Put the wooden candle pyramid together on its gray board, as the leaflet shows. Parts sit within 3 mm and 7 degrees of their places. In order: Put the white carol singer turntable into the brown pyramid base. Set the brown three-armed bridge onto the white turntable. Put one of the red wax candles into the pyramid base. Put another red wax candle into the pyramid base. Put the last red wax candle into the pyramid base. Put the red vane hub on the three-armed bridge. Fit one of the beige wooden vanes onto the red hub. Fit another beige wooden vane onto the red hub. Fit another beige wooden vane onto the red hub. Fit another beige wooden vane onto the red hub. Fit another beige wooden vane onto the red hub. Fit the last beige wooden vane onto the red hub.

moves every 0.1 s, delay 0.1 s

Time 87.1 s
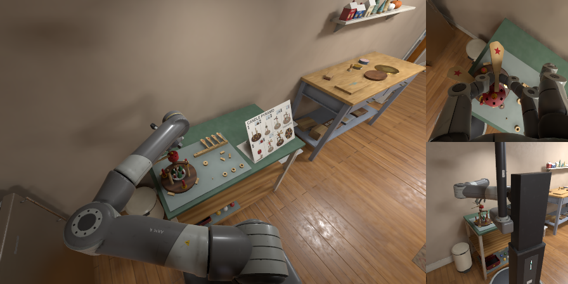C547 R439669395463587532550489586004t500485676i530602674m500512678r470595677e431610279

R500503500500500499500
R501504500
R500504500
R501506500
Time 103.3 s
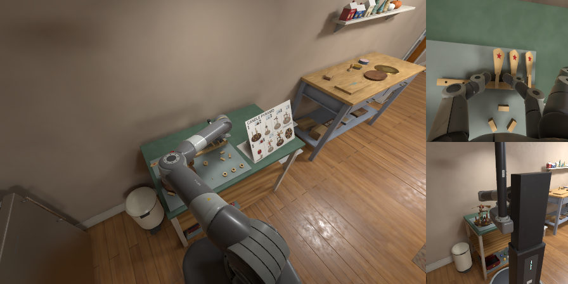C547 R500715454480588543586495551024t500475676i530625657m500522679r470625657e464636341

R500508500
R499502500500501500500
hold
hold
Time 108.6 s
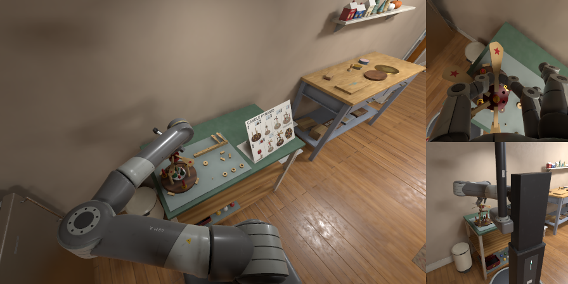C547 R441673394458583536548487587004t500484675i530594677m500511677r470594676e431606278

R500502500
hold
hold
Rt500504499m500493498
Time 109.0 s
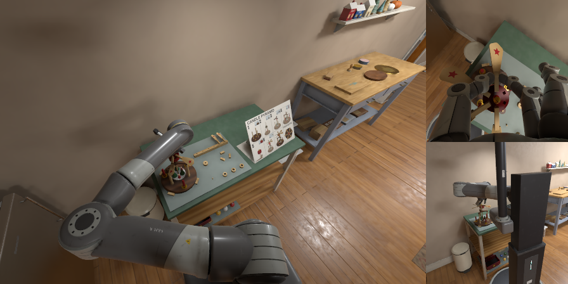C547 R441674394458583536549487586004t500484675i530594677m500511677r470594676e431607278

Rt500499500m500499500
R500502500t500498500m500501500
Rt500497500m500503500
R501501500t500496500m500504500
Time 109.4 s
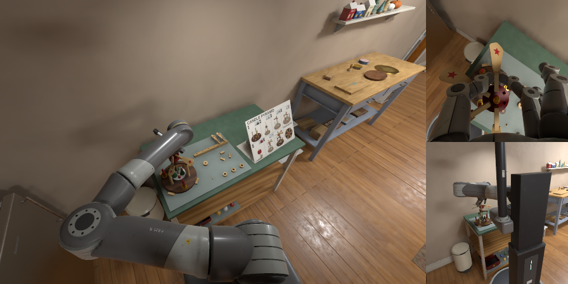C547 R440674394458583536549487586007t500482675i530594677m500512678r470594676e431607278

R501498500t500492500i500509496m500509500r500509496
R500490500t500491500i500517491m500508500r500519490e500497498
R501482501t500492500i500521487r500520489e501493500
R505480505500502499500t500498500i500519487m500503500r500516489
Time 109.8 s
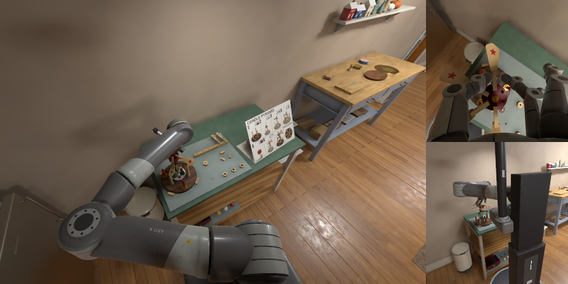C547 R441671394459583536549487586022t500475675i530606671m500520678r470607671e431606278

R512484512499504499500t500501500i500513490r500512491
R522491522498507500500i500509492r500510492
R531498531498511500500i500505495
R536504535498512500500i500504497r500503497e506508537
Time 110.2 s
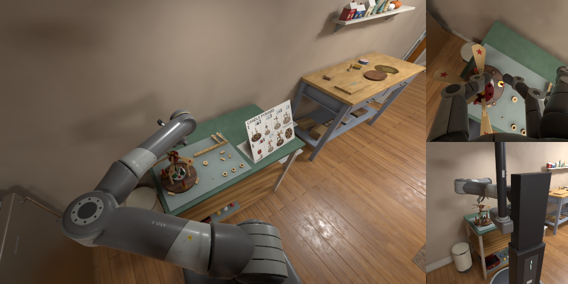C547 R448665402462584538557488582024t500474675i530621659m500522678r470623659e433602284

R537509535498511500500e508512540
R536516534499510500500r500501499e509513537
R535522532499509500500r500504497e511516537
R533527530499507500500e511520534
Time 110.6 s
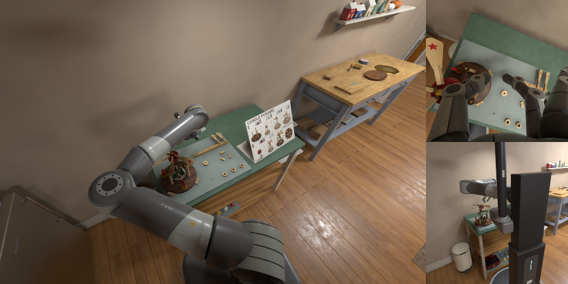C547 R464671417469586541569491572024t500475675i530625657m500522678r470622660e436606301

R532530529500506500500r500502498e513521533
R531532528500505500500e515522532
R531532528500505500500e516525531
R531532528500506500500
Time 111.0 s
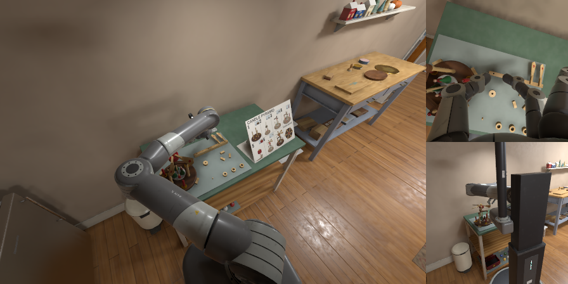C547 R478684430473587542575492566024t500475675i530625657m500522678r470625657e443614317

R532532529500506500500
R532531529500506499500e523524529
R532530529500507499500e524524527
R532530529500507500500e526521526
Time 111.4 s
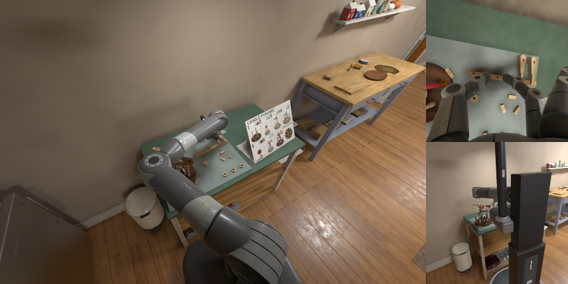C547 R493698443477588542581493559024t500475675i530625657m500522678r470625657e452625331

R531529529500506500500e528519525
R530529528500506500500e529520523
R527528525500506500500e529519521
R518525517500504500500e521516513
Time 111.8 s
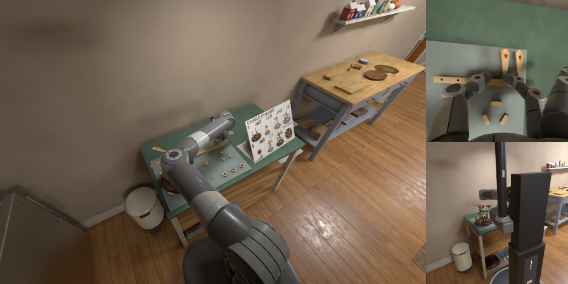C547 R508713457481588543586494550024t500475675i530625657m500522678r470625657e469635345

R509520508501502499500
R502511503
R499503500501501500500
hold
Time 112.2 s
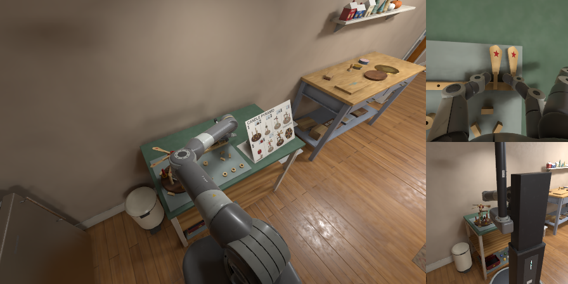C547 R511719459482588543587494548024t500475675i530625657m500522678r470625657e472638347

hold
hold
hold
R500505500t500504500m500495500
R500510500
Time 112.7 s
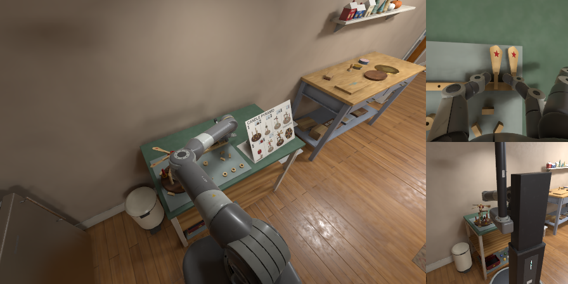C547 R510718459482588544588494548024t500475675i530625657m500522678r470625657e472638347

R500512500
R500510500t500504500m500495500
R500506500m500495500
Rt500504501
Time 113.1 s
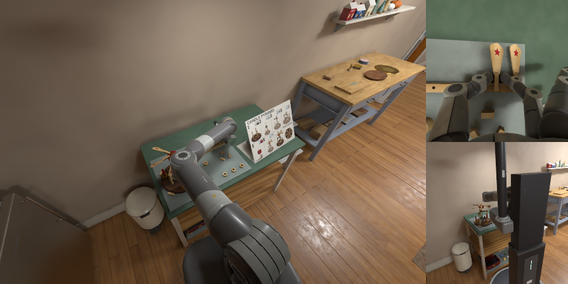C547 R510723459482588544588494548014t500479675i530625657m500516678r470625657e473640347

Rt500504501m500495500
Rt500504500m500495500
Rt500505500m500499500
R500499500t500503499m500496498r500499501
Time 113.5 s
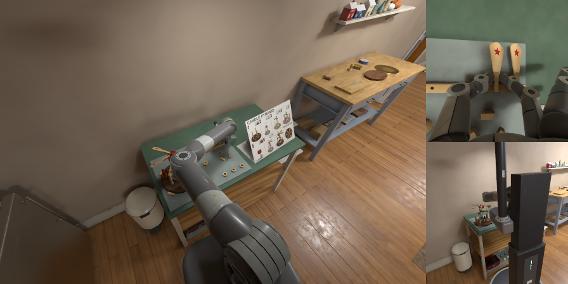C547 R510723459482588544588494548007t500482676i530625657m500513678r470625657e473640347

R500491500t500505498i500497503m500491496r500494505
R499482499t500507496i500492507m500486493r500493506e495493498
R493476493i500491508r500493506e487491492
R486474486501501500500t500508497i500491507m500486495r500492506
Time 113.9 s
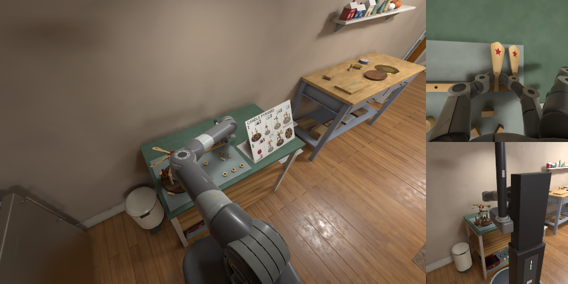C547 R510720459482588544588494548005t500484676i530622659m500512678r470620661e472639346

R478471479501503500500i500491507m500489496r500492506
R473470473500504500500i500492505m500487495r500492506e465485471
R470469471500504500500t500509497i500493505m500486494r500492505e465486467
R470470470500504500500r500492505e467485465
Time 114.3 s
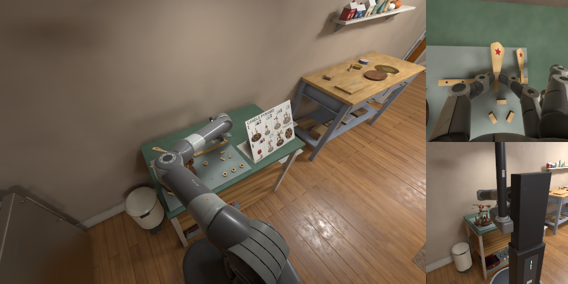C547 R502707450484587546589493544004t500484676i530611668m500511678r470612667e459632337

R470470470500505500500i500495503e469483463
R469470470500505500500i500499501r500493504e472484462
R469471470500506499500e474487459
R468471470500508499500i500499500e476490456
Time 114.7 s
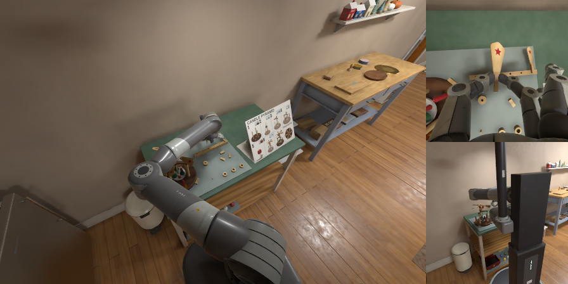C547 R488694437487587548592493537004t500484676i530605672m500511678r470604672e445626320

R467472470501509500500i500500499r500497501e478492453
R467474470501509500500e481494452
R466476469501509500500i500496502r500498501e485498453
R465476468501509500500i500493504r500497501e488501452
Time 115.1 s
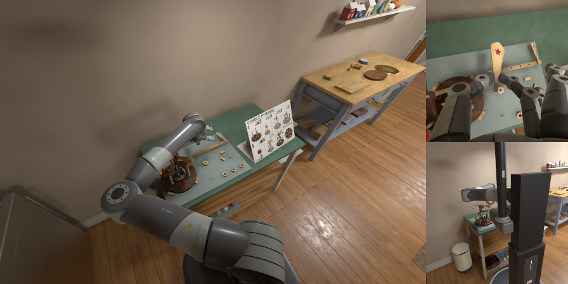C547 R474681424494586551597492525004t500484676i530605671m500511678r470598675e435622299

R465477468501508499500e491500454
R465478468501508499500e494502456
R466479469501508500500
R469482472501508500500
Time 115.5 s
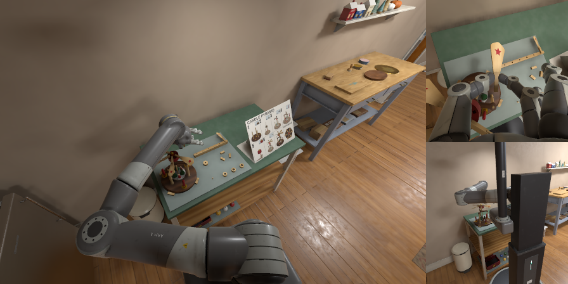C547 R459671409501585553599491512004t500484676i530599675m500511678r470595676e431623278

R478492479500506500500
R486501488500503500500
R493505495
Rt500508497i500498500m500488495r500499500
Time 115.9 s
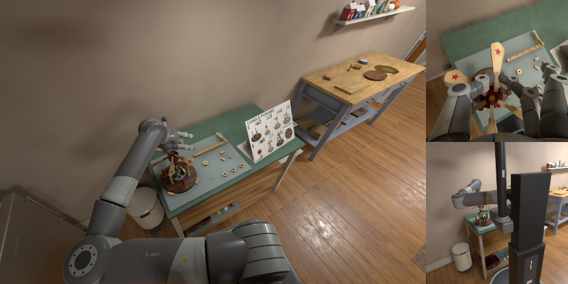C547 R449667399506584554600492503004t500484676i530598675m500511678r470595676e431626265

R500501500t500505498m500492497
Rt500504499i500500499m500494498r500502499
Ri500503499r500505498
Ri500504498m500493497r500506497
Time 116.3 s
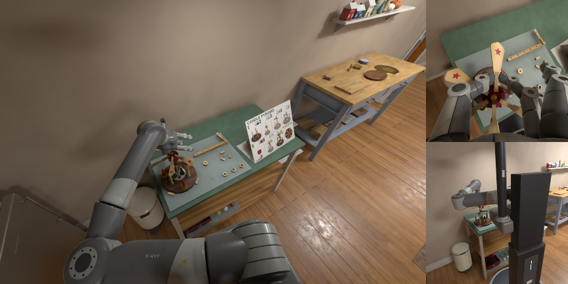C547 R449668399506584554600492503005t500484676i530596675m500512678r470594676e430626265

R499500500i500504498r500505498
R498500500501498499500
R498501499502496498500
R498501499502496499500
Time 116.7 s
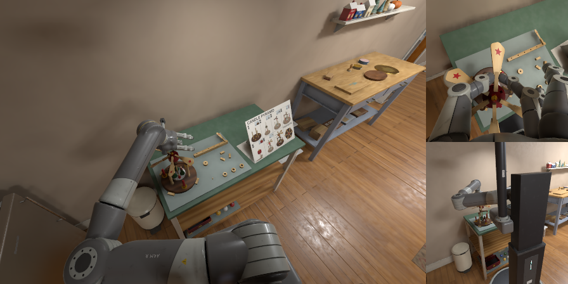C547 R448668399505584555600491504005t500484676i530601673m500512678r470601673e430626265

R498500499502496499500i500501500r500501499
R499501500
R500503500
R500504500
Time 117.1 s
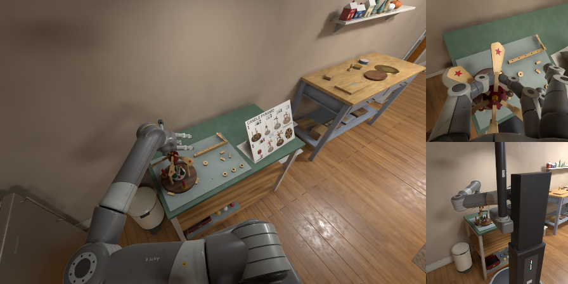C547 R447668399504582557599489509005t500484676i530602673m500512678r470602673e431627263

R500505499e501509500
R500506499e501509499
R501507500500501500500
R502508501500502500500
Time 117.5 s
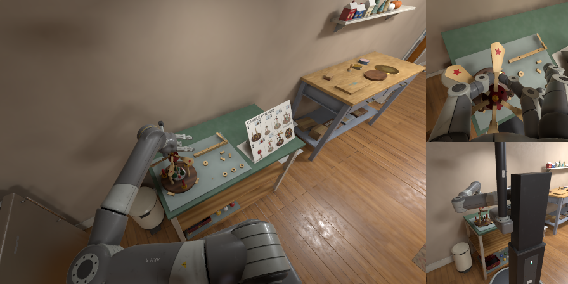C547 R447671399504582557599489509005t500484676i530602673m500512678r470602672e431630263

R502509501500502500500
hold
hold
hold
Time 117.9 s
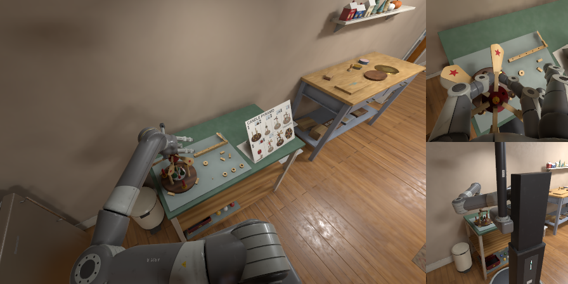C547 R448674399505582557599489507005t500484676i530602673m500512678r470602672e431632263

hold
R500501499t500504498m500495498
Rt500501499m500498499
R501502500t500499500m500501500
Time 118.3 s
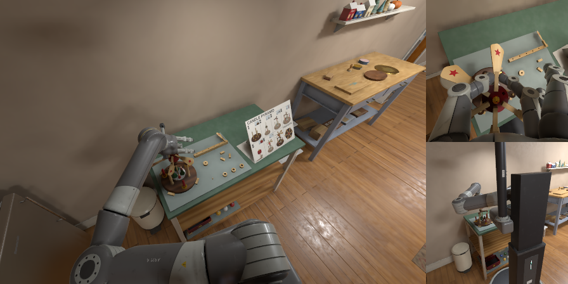C547 R448674399505582557599489507005t500484676i530602673m500512678r470602672e431632263

Rt500498500m500502500
R500500500t500496500m500503500
R500498500t500495500m500504500
R500491500t500491500i500511493m500509500r500511494
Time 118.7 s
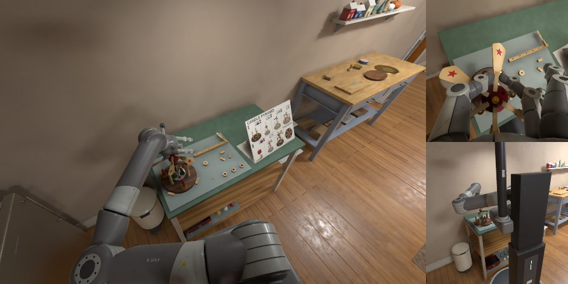C547 R448674399505582557599489507010t500481676i530602673m500514678r470602672e431632263

R501483501i500516489r500516490
R505481504t500497500i500516489r500517488
R509484509500499500500i500513490r500512491
R518491518499497500500i500508493r500508494e499488524
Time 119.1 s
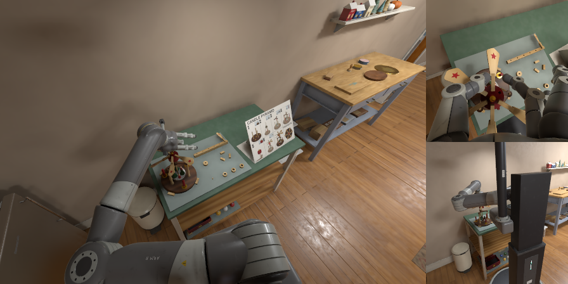C547 R450666401505582557599489507025t500474676i530619662m500522678r470620661e431626265

R527497527499496500500i500505496
R534503533499495500500i500503498r500502498
R535507534499494501500i500502499
R535510534499495501500e506492545
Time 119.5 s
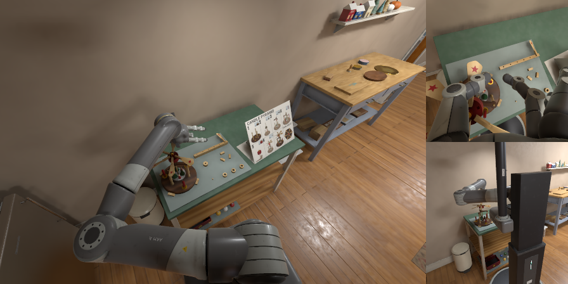C547 R463668414500583555598489515024t500475676i530625657m500523678r470623659e431621283

R534515533499495500500r500503497e509498546
R533521531499495500500e511501544
R532524529499496501500
R531527527499496501500
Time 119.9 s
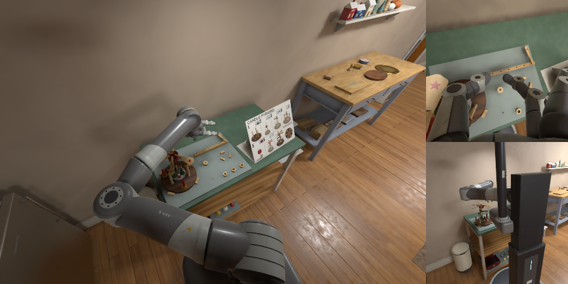C547 R476674427497585553597490522024t500475676i530625657m500523678r470622659e435618298

R531527527499495500500e518512540
R531528527499495500500
R531529527500495501500
R531529526500495501500e525512538
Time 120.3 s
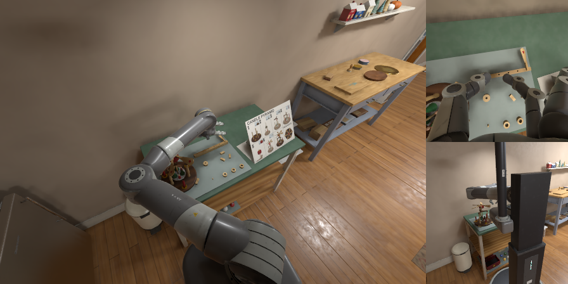C547 R490687439493586551595491529024t500475676i530625657m500523678r470622659e443623317

R532528526499494500500e528515537
R532529526499494500500
R532528527499495500500
R532529526499495500500e536515533
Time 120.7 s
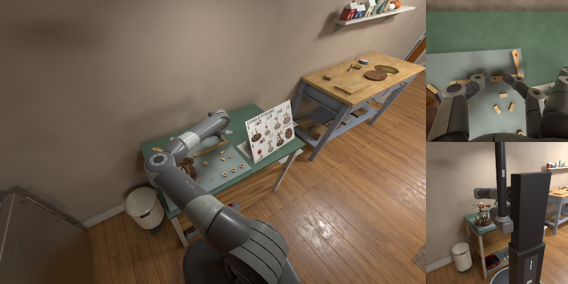C547 R504700451488587548592492538024t500475676i530625657m500523678r470622659e455628334

R531529526499494501500e539516531
R529529524499495501500e540514529
R526527522499496500500e537513523
R516523514500497500500e526513514
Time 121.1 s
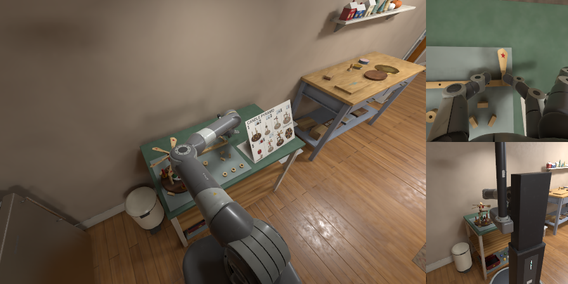C547 R517712462483588544589494545024t500475676i530625657m500523678r470622659e473633348

R507519506
R501510501
R500503500501500500500
R500500500
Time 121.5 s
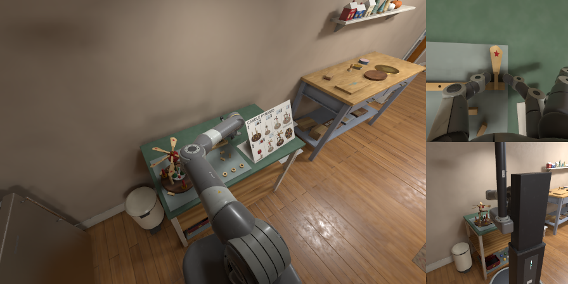C547 R520718465482588544588494547024t500475676i530625657m500523678r470622659e481637353

hold
R500501500t500505500m500496500r500502498
R500506500m500495500
R500511500t500505500m500495500
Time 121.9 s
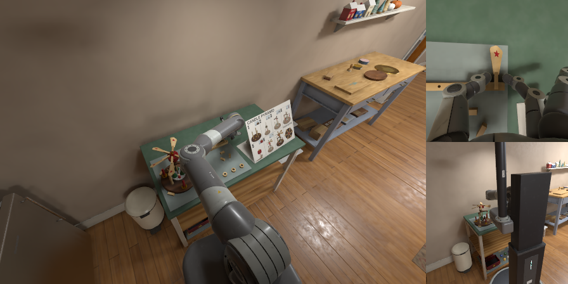C547 R520719465482588544588494547021t500477676i530625657m500521678r470622660e481637353

R500512500t500505500m500495500r500503497
R499509500t500505500m500495500
R500505500t500505500m500495500
Rt500505500m500495500
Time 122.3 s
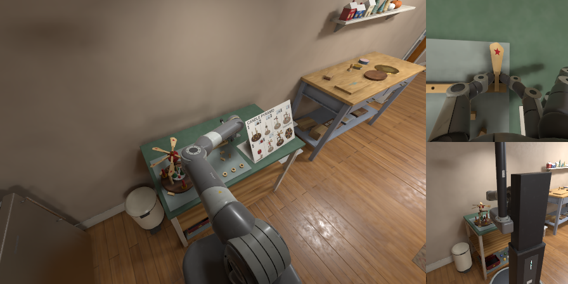C547 R520723465482588544588494547010t500482676i530625657m500515678r470621660e482639353

Rt500505500m500495500
Rt500502499m500496498
Rt500505497i500497502m500491495r500501499
R500499500t500509496i500493506m500486493r500497503
